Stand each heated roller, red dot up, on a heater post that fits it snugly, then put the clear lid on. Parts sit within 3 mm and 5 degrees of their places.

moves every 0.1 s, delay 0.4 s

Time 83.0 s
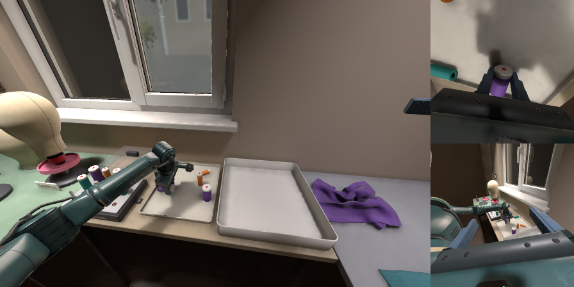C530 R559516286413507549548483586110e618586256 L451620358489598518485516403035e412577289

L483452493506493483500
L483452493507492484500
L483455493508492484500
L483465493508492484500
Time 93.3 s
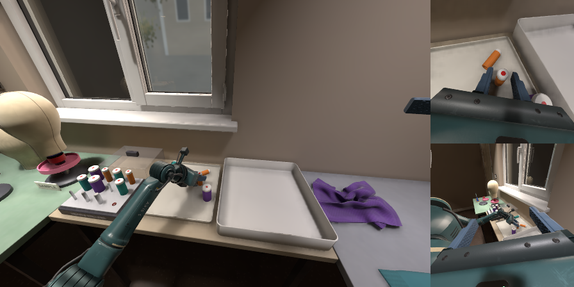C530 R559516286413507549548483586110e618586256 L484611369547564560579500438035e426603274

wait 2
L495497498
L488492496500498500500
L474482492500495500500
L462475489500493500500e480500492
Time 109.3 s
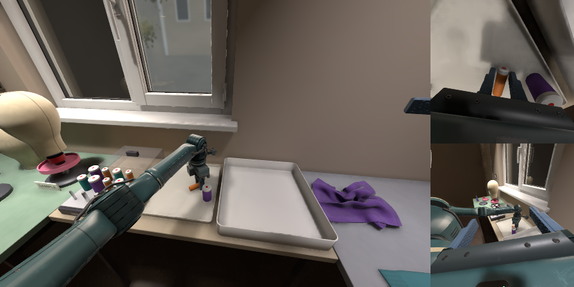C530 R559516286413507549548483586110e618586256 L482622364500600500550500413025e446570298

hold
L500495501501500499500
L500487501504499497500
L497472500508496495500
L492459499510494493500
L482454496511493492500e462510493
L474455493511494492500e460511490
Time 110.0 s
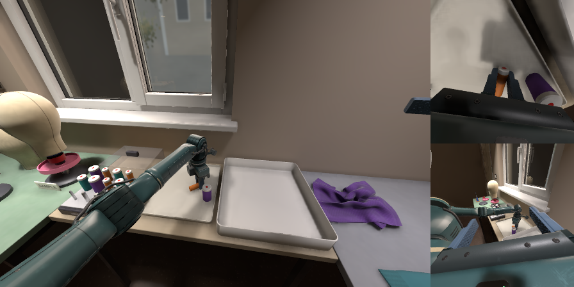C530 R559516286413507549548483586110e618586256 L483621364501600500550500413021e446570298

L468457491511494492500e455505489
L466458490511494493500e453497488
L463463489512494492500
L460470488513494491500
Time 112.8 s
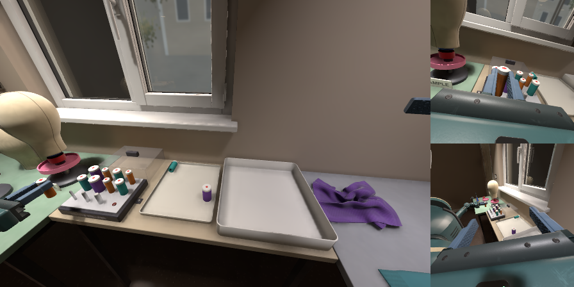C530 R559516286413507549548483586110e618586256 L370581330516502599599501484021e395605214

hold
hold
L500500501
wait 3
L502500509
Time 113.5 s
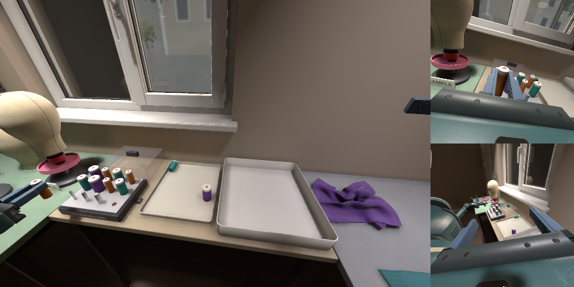C530 R559516286413507549548483586110e618586256 L368581329514500599599500486021e396606214

L503502518
L504505526
L504509528499500501500
L503512521
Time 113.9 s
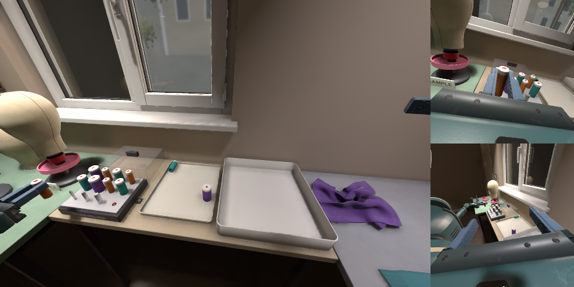C530 R559516286413507549548483586110e618586256 L368581329514500599599500486021e396606214

L502515512
L501516504
L500516501
L500517500
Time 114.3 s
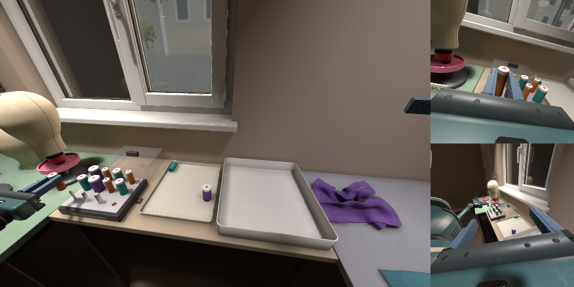C530 R559516286413507549548483586110e618586256 L370584340515500599599501485021e394606221

L500519500
L500522500
L500526500
L501524500
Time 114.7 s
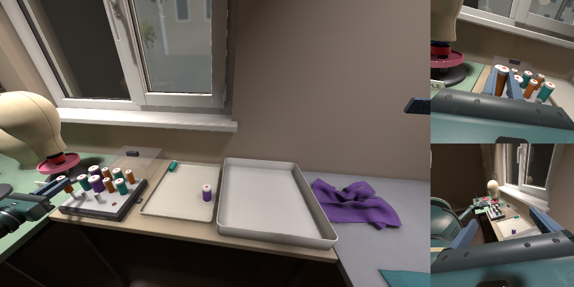C530 R559516286413507549548483586110e618586256 L370590342515500599599501485021e397608224

L501520500
L500514500
hold
L500505500498500500500
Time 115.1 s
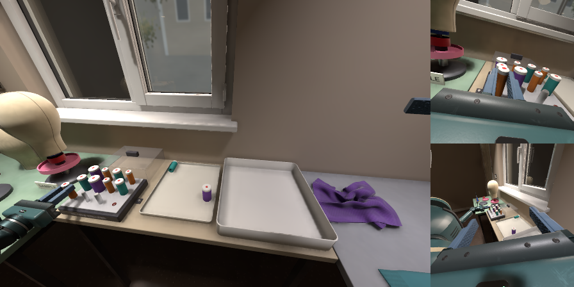C530 R559516286413507549548483586110e618586256 L369598342514500599599501486021e400610225

L501503500498500500510
L501502500499500500507
hold
hold
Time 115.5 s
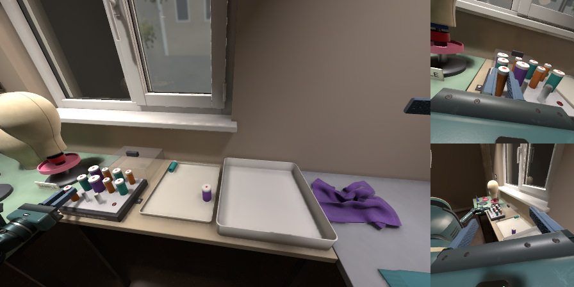C529 R559516286413507549548483586110e617586256 L369601342514499599599501486021e402612226

hold
hold
hold
hold
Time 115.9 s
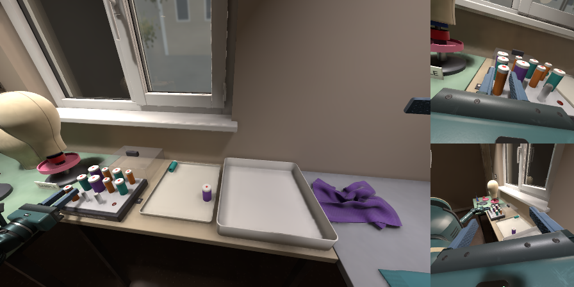C530 R559516286413507549548483586110e618586256 L370601342514500599599501486031e402611225

hold
L500494500
L501486500
L501474500
L503467500e486491497
L513473501498502501500e487491496
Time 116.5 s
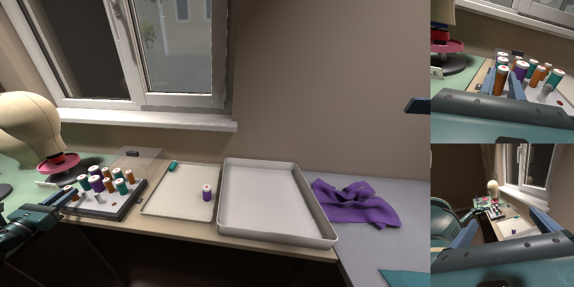C530 R559516286413507549548483586110e618586256 L370601342514500599599501486028e402611225

L527486502496504502526
L543496503494506503500
L554500504492508504500
L559502504491509505500e492494498
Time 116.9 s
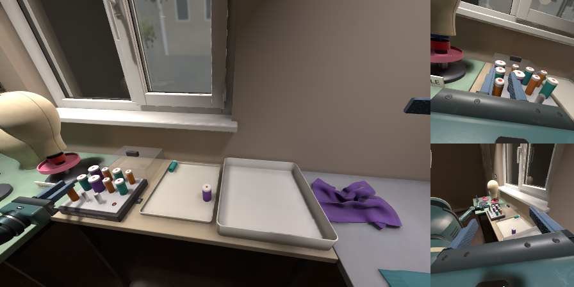C530 R559516286413507549548483586110e618586256 L370592342514500599599501486028e398609224

L560503504491509504500e496497505
L560503503491509504500e499500511
L560502503491509504500
L559503503491508504500
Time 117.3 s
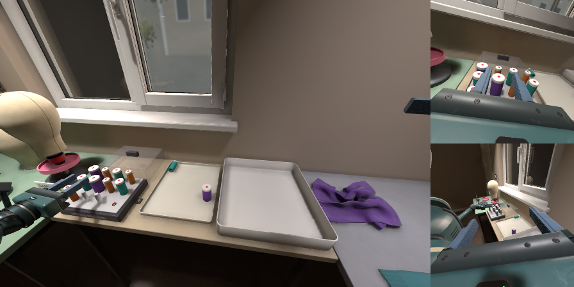C530 R559516286413507549548483586110e618586256 L386588343522509597597503478048e393605221

L560503503490508504500
L560503503490509504500
L559503503491509504500
L559506503491509504500
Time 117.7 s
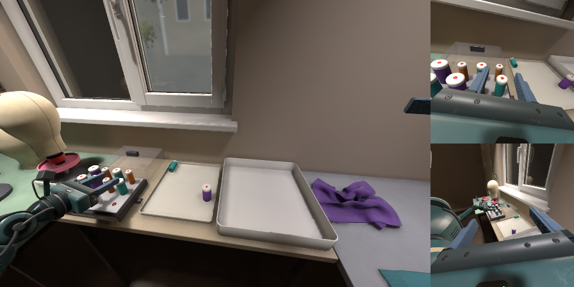C530 R559516286413507549548483586110e618586256 L411589344533523592594506465054e393605224

L559507502491509504500
L559509502491509504500
L559509502491509504500e526503537
L559509502491509505500e530501537
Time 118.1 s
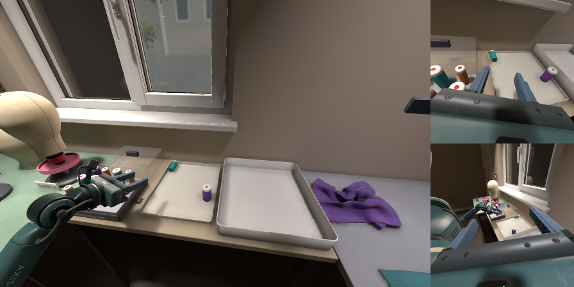C530 R559516286413507549548483586110e618586256 L436591345541537583588506454054e396606236

L558509501491509504500e531499536
L556509501491508504500e531496533
L552509501491508504500e530495530
L538505501494506503500
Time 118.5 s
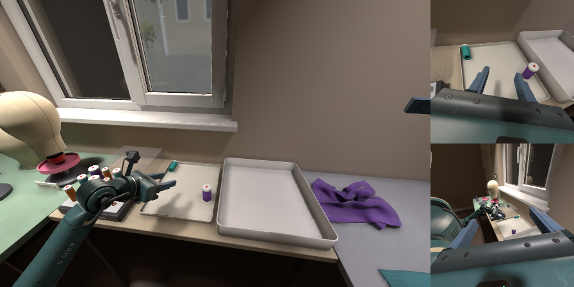C530 R559516286413507549548483586110e618586256 L461594346548550572582504442054e404608251

L522503500497503501500
L509501500499501500500
hold
hold
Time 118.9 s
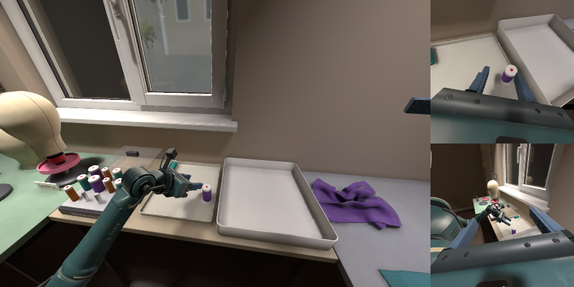C530 R559516286413507549548483586110e618586256 L484598347552562559574501433054e417606265

hold
hold
hold
L499500500
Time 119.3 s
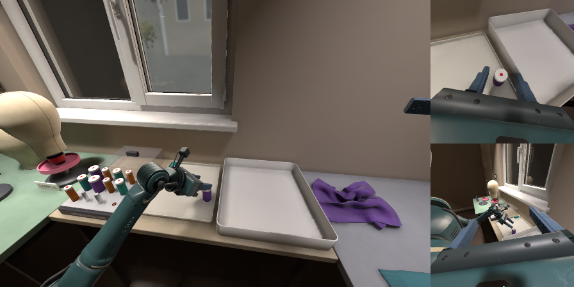C530 R559516286413507549548483586110e618586256 L490599347553564555572500431054e421606268

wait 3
L500503501
L501506501
L504514503
L506521504
L507525505
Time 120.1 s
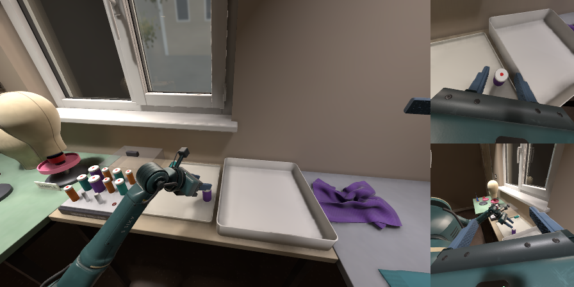C530 R559516286413507549548483586110e618586256 L489599347553564555572500431054e421606268

L506524505
L505517503
L503509502
L501503501
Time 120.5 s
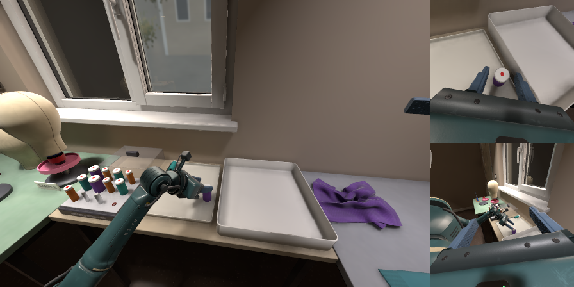C530 R559516286413507549548483586110e618586256 L491604348553564555572500431054e422607267

hold
hold
L500500500499500500460
L500500500499500500460
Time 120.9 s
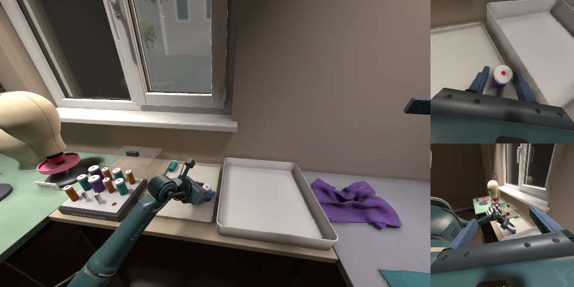C530 R559516286413507549548483586110e618586256 L493611349553564555572500431054e423609265

L500500500500500500460
L500500500500500500461
hold
hold
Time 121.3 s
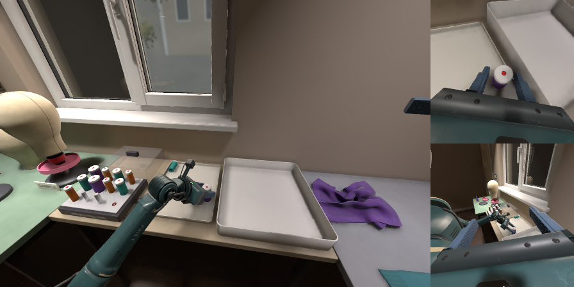C530 R559516286413507549548483586110e618586256 L493612349553564555572500431048e423609265

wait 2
L494496499500498500500
L485491497500496500500
L471481495500493500500
L458473492500489500500e482499492
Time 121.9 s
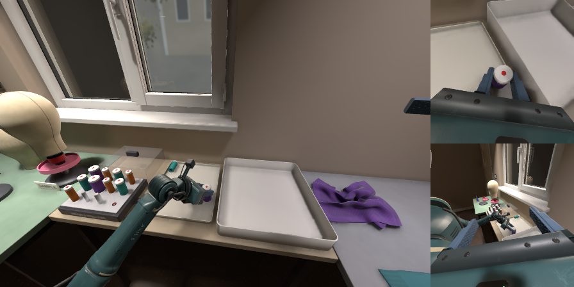C530 R559516286413507549548483586110e618586256 L493612349553564555572500431035e423608265

L452468490500487500500e480498492
L451468490500487500500e480495493
L450467491500487500500e479492496
L450468490500487500500
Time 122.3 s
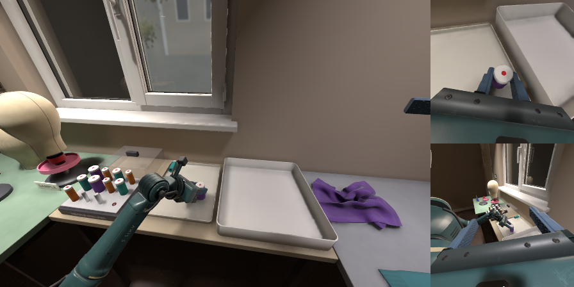C530 R559516286413507549548483586110e618586256 L484606348549564559577500436035e420608264

L449469489500486500500
L448471489500486500500
L445480489500486500500
L442489488500485500500e479496481
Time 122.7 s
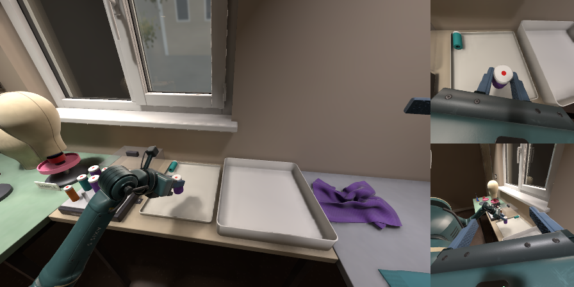C530 R559516286413507549548483586110e618586256 L464593344537564567588500452035e411606261

L441496487499484501500e482499476
L441499487500484501500e483499473
L440500487500484500500e483498471
L440501487500484500500e485498472
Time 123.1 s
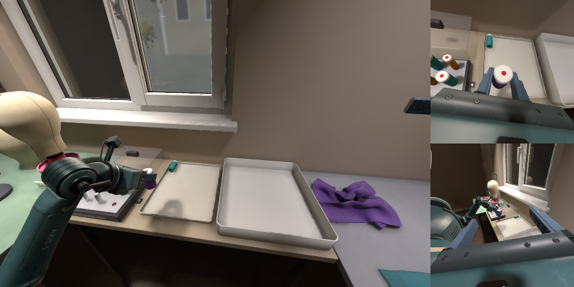C530 R559516286413507549548483586110e618586256 L442583339523564573595500470035e401602258

L441500487500484500500e488498475
L446500487500485501500e491498479
L461500491500489500500
L477500495500494500500
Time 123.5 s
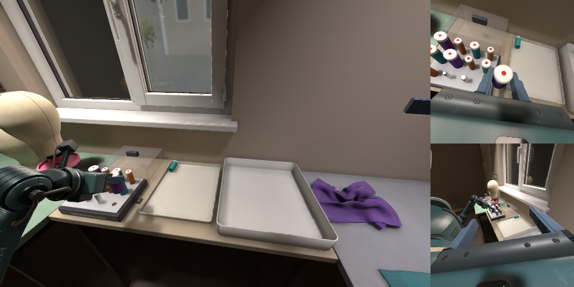C530 R559516286413507549548483586110e618586256 L417582334506564577600499492035e394602247

L490501498500497500500
hold
L500500500
hold
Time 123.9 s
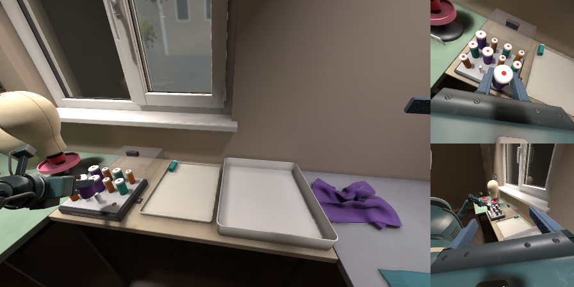C530 R559516286413507549548483586110e618586256 L398582330493564576599499510035e390601238

hold
hold
hold
L501500500
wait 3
L499501506
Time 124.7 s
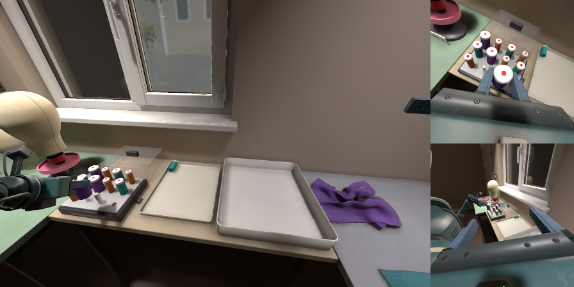C530 R559516286413507549548483586110e618586256 L396582329491564576599500512035e390601237

L498502513
L497506518500500501500
L497509519
L498513515
L499516509
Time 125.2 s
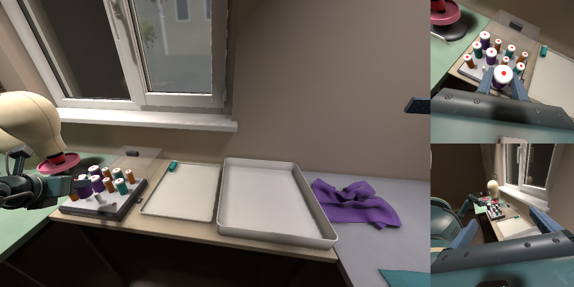C530 R559516286413507549548483586110e618586256 L396582331491564576599500512035e390601237

L500516503
L500515500
L500517500
L500519500
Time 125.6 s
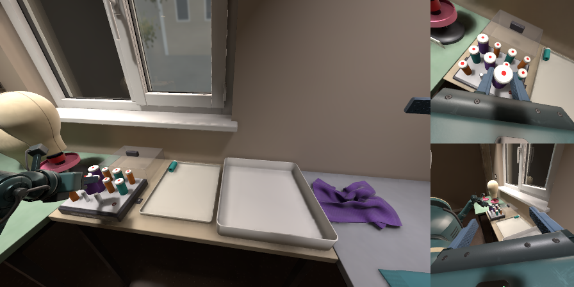C530 R559516286413507549548483586110e618586256 L395587338491564576599500512035e390601241

L500522500
L500525500499500500500
L500525501
L500521502
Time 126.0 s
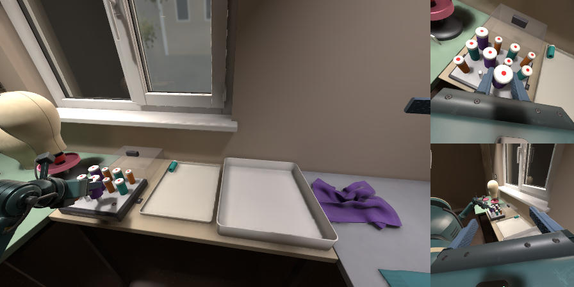C530 R559516286413507549548483586110e618586256 L395593338490564577599501512035e392603237

L500516502e507505497
L500511502
L500508501
L500504500498500500510
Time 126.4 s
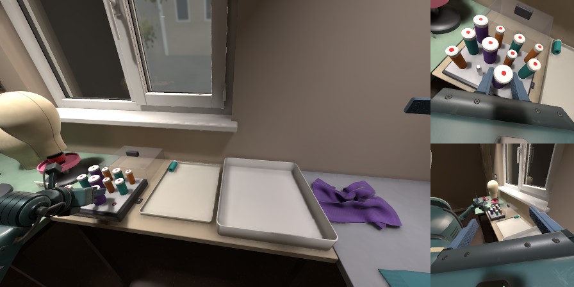C530 R559516286413507549548483586110e618586256 L395602338490564576599501512035e394606233

L500503500498500500507
L500500500
hold
hold
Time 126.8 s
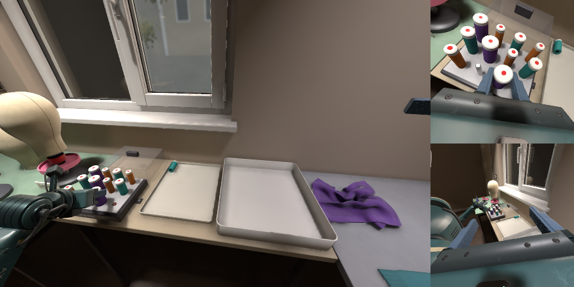C529 R559516286413507549548483586110e618586256 L395602338490563577599501512035e396607232

L500499500
hold
hold
hold
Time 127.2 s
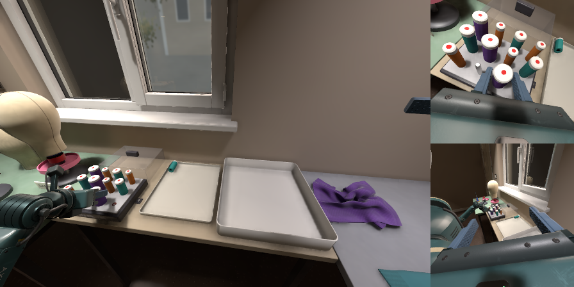C530 R559516286413507549548483586110e618586256 L395603338490564576599501512042e395607232

L500495500
L500487500
L500473500
L502465502
L508469508499501501500
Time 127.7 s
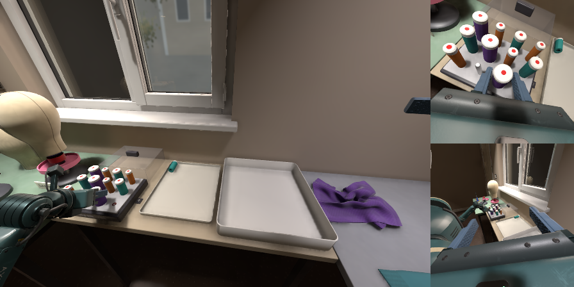C530 R559516286413507549548483586110e618586256 L395602338490564576599501512042e395606233

L516480515498502502496
L526491526496503504500
L534497534495504505500e513492546
L538500538494505505500e513487547
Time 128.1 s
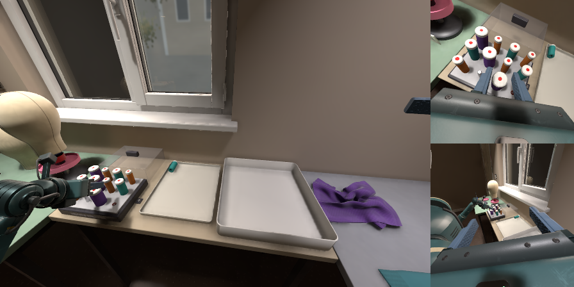C530 R559516286413507549548483586110e618586256 L396591339490564576599501512042e392603238

L540501538494505505500e506477543
L539501538495504505500e501469541
L538504538495504505500e506471540
L537510537495505505500e513475537
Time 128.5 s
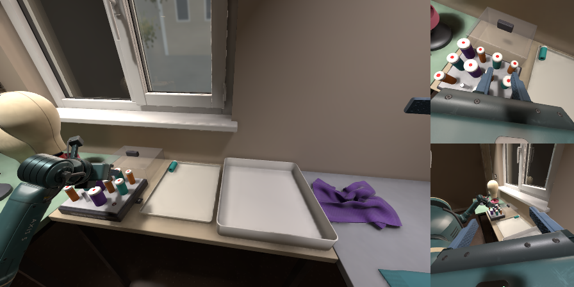C530 R559516286413507549548483586110e618586256 L407588350490568572599508507038e394599253

L537517536495505505500e518478533
L536523535495504505500e519477531
L535527534495504504500e522478530
L534528533495504504500e525479528
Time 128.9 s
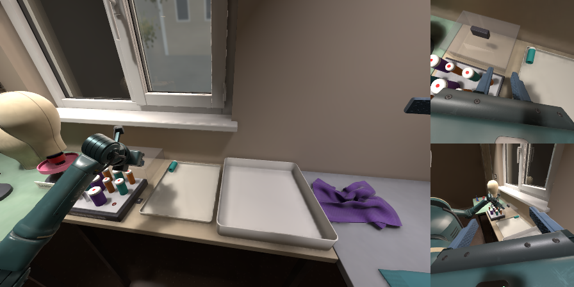C530 R559516286413507549548483586110e618586256 L423589366488573567599516500038e397588271

L532526531496504503500e528481525
L524519523497503502500e524486518
L515512513498502501500e515491510
L507506505
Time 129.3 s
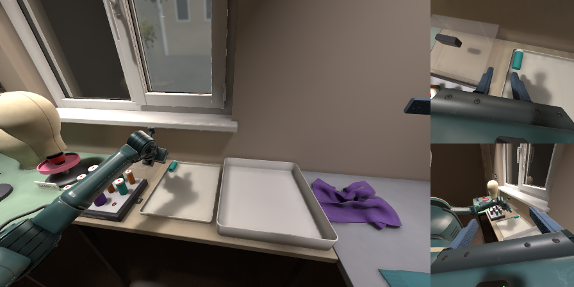C530 R559516286413507549548483586110e618586256 L438598380486577562597523493038e405579284

hold
hold
hold
L500503501
